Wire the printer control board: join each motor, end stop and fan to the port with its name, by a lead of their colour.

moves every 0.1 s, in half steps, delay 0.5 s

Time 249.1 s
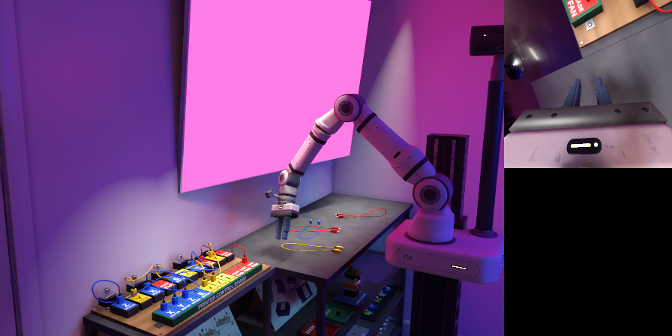C510 R528640669487590457437526573025e586515663

R580514577517512466500
R579514580517512466500
R579514583515510465500
R580516584515508465500
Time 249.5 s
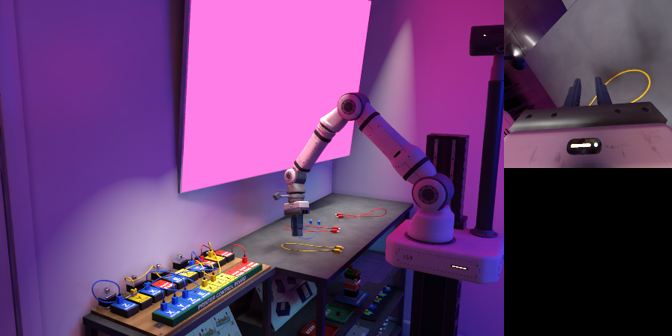C510 R545642684504594467451531582025e590515668

R579516583514508463500
R577516584514508463500
R576516585514508463500
R575516584513506464500
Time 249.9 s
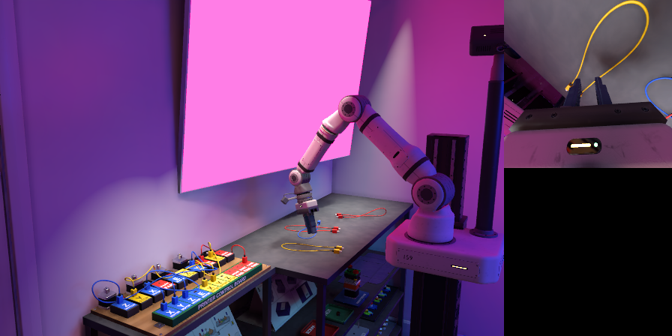C510 R563645700524594477467531589025e593517675

R573516582513506464500
R572516581514506463500
R562514578515508465500
R548512577517510466500
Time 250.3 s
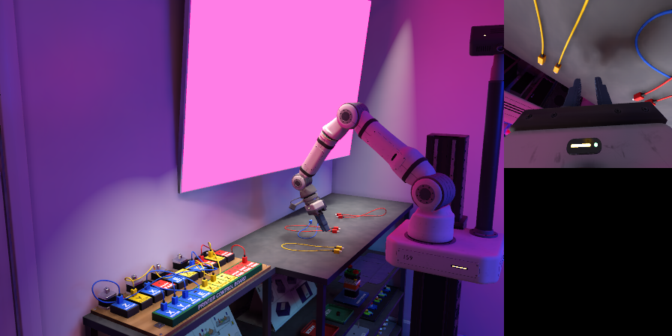C510 R581648720549585484483528594025e593528687

R526506574519514469500
R501500568518516475500
R475494556516520485500
R457492542515520493500
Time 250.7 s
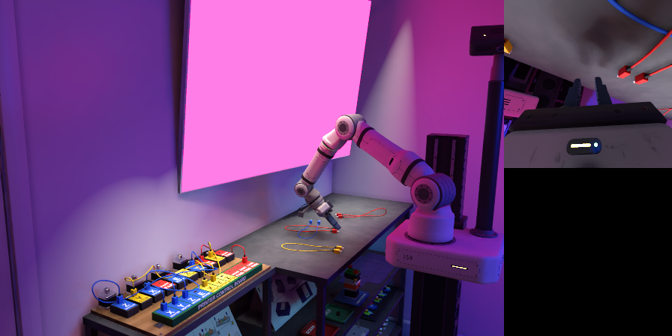C510 R595651735567573487493524597025e594537695

R447490532513520500500
R447494527510518503500
R462502520507514502500
R477510513506508501500
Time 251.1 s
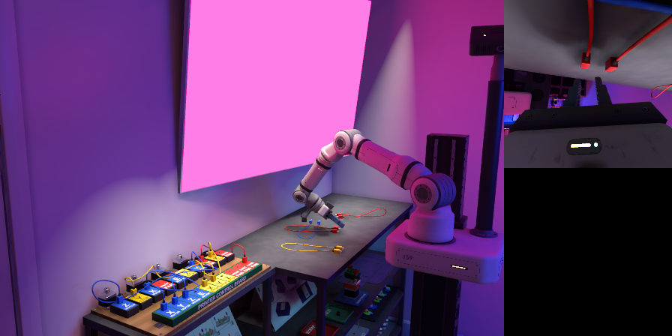C510 R601652752580558487509510599025e593557704

R489508506
R496504501
hold
hold
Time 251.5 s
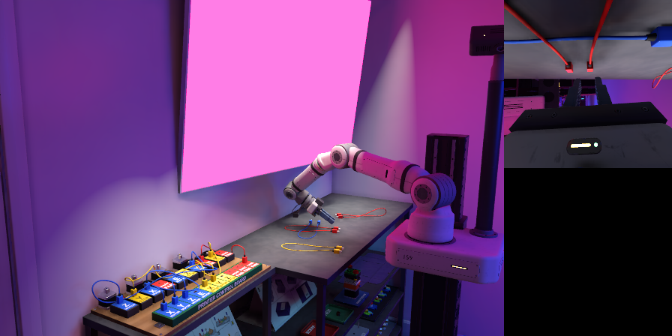C510 R591650759579559480522502597025e591567705

R509500498501500507500
R517502496504498515500
R522504495505498519500
R522510495506498521500
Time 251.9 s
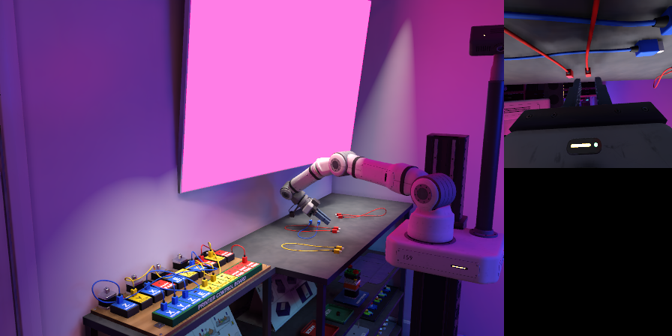C510 R588652760578559479526500597025e591573706

R522516495504500517500
R523518494503500513500
R519518495
R512516496
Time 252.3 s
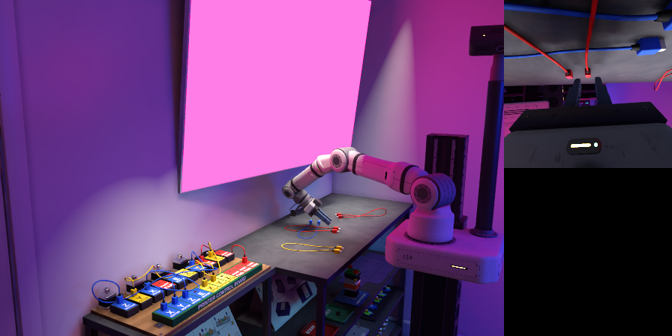C510 R590652760575564480525500597025e592567706

R506510498
hold
hold
R500500500500500500475
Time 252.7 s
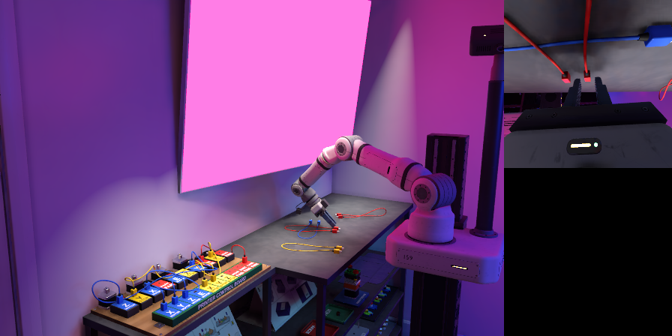C510 R595655759566573483525500597025e596557706

hold
hold
hold
hold
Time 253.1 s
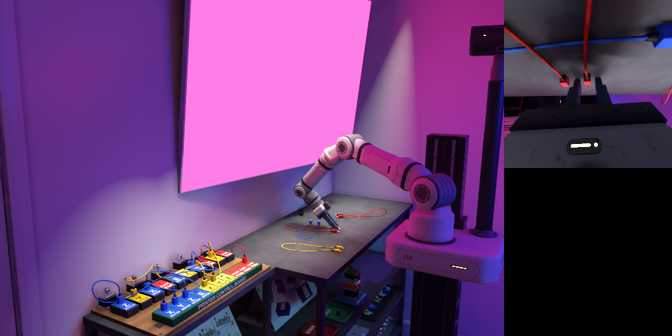C510 R596657758566574483525500597025e597556706

hold
hold
hold
R512484493502494499500
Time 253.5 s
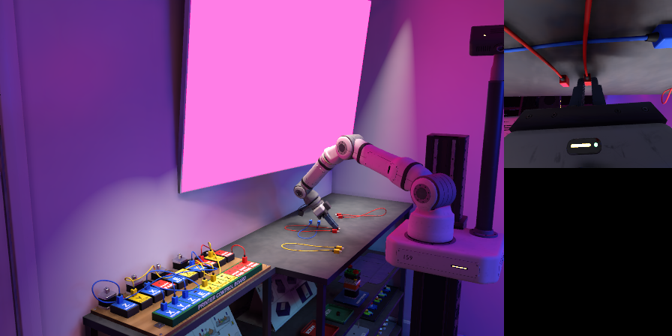C510 R596658758566574483525500597012e597556706

R525466483500490497500
R536444474502486496500
R540430470504486499500
R530416471507492509500
R519406472511502517500
R508402475513510523500
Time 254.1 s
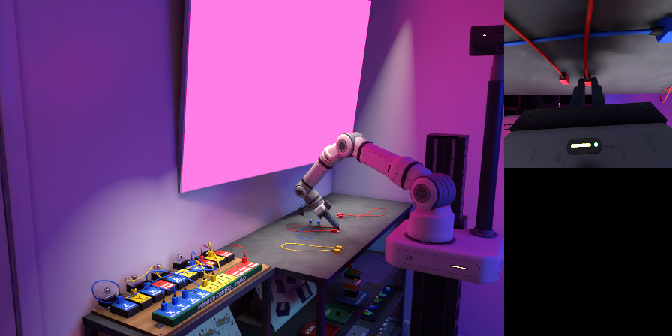C510 R598655758567573486522500598011e597554706

R505402478516512526500
R505402478517512528500
R505402478517512528500
R504404479520512528500
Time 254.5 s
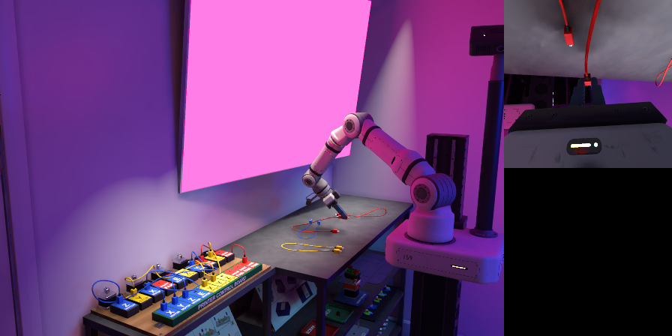C510 R605640751565576494514496599011e602534699

R501408482520512528500
R495410481520510528500
R489414483520508528500
R483416485521508529500
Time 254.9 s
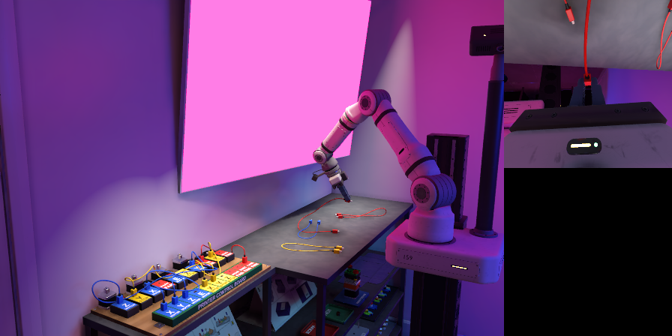C510 R606619747548588499524487596011e613512686

R477418487521508529500
R471420490519506531500
R464422490519502531500
R457424491519500531500
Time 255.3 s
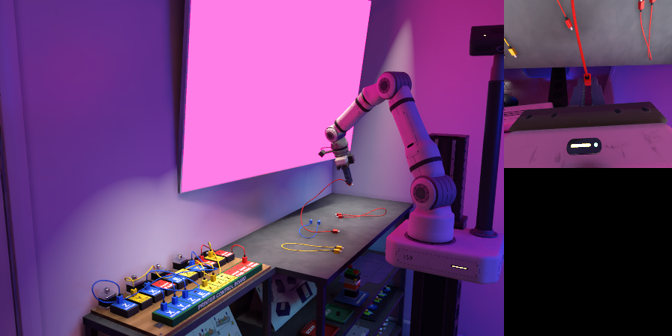C510 R606599743529595510535479591011e626496669

R450424492518500532500
R439426495516500533500
R431426497516498533500
R421428497513494533500
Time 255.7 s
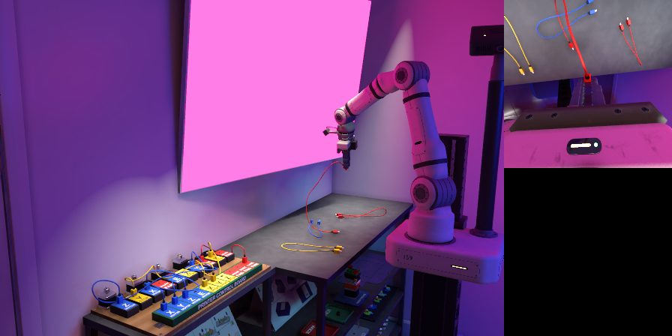C510 R600581740509597524545474586011e635488652

R415430499513492533500
R410432500512492534500
R413436500511492532500
R429446501508494527500
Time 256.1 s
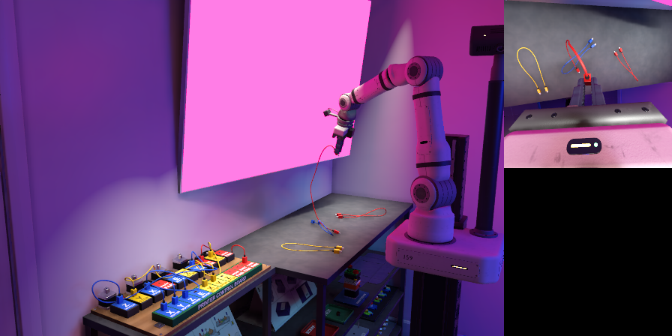C510 R589565739486592537551474582011e641484640

R449464500507496518500
R473480501
R492494499500500503500
hold
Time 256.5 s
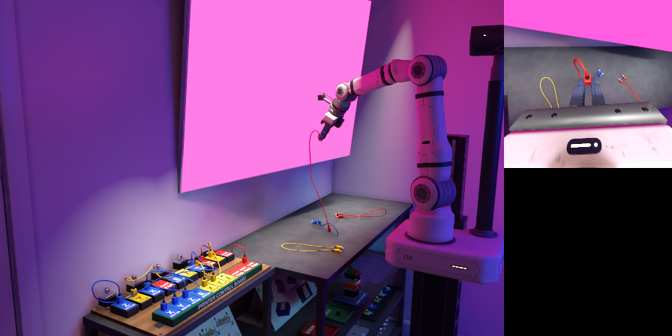C510 R568548739461580545553480583011e643484636

hold
R500500500
hold
hold
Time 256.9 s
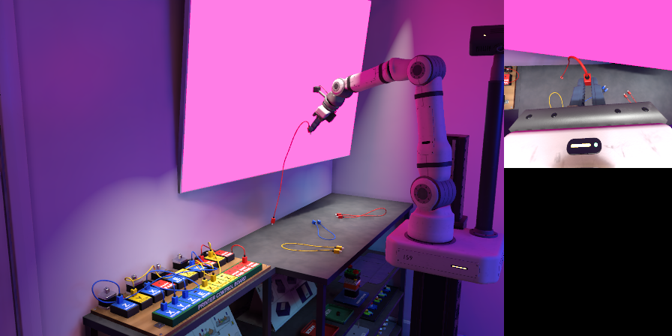C510 R561543739454576546553482583011e642484637

R500502500
hold
hold
hold
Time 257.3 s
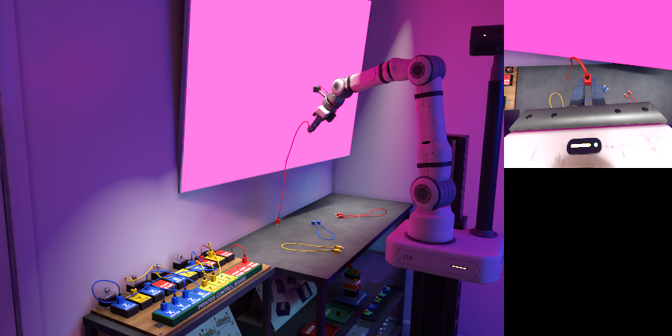C510 R561543739454576546553482583011e642484637

hold
hold
B502500500
B509500500
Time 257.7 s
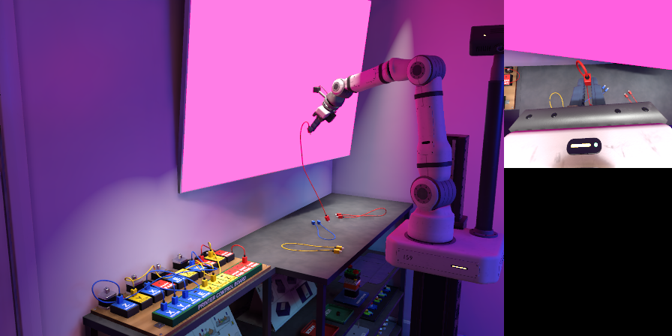C510 R561544739454576546553482583011e642484637

B521500500
R496498495 B534500500
B542500500
B545500500
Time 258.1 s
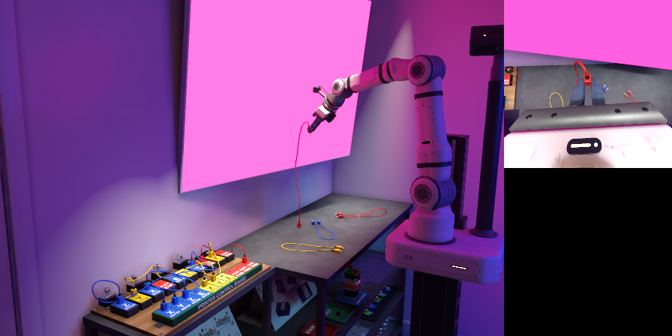C510 R561544739454576546553482583011e642484637

B543500500
B537500500
B527500500
B514500500
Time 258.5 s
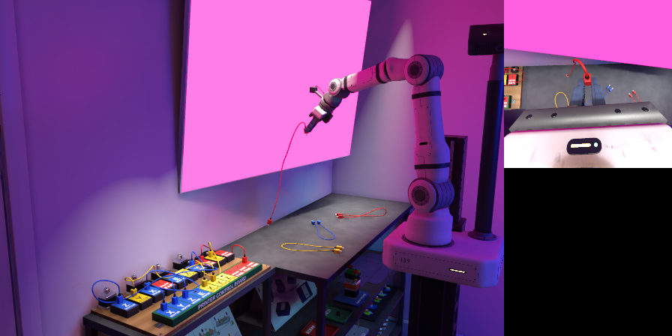C510 R554544727454576546553482583011e635484625

hold
hold
R500500500
hold
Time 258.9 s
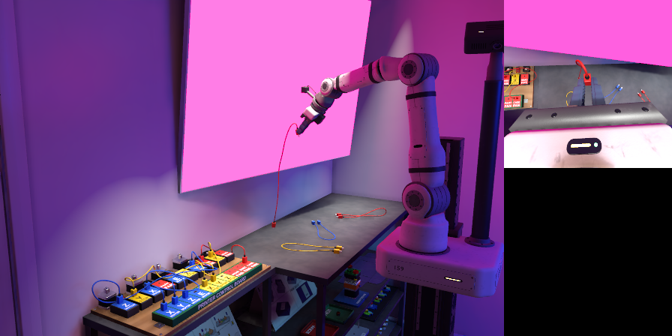C510 R546543715454576546553482583011e628484614

hold
hold
hold
hold
